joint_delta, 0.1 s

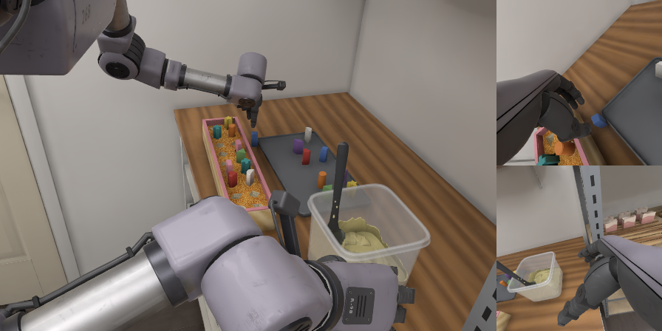R joints -22 40 135 50 -50 50, 393 -232 297, 4 73 -68, 99 -12 -7, 96, tips 15 -12 123, 26 105 124, 5 106 125, -16 106 122, -40 102 103. L joints -13 29 90 -9 -80 99, 318 556 92, 0 0 -100, 2 -100 0, 36, tips 15 -22 124, 23 -72 125, 5 -73 126, -11 -40 66, -27 -38 59. Torso joints 754. Base. Camera 255 -588 698, 4 83 -56, 100 -3 3

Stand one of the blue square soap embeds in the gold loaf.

R500500500501500499500t500500500 L527469434467547491500t500500499i500499500m500500500r500500500l500500499 B500500500
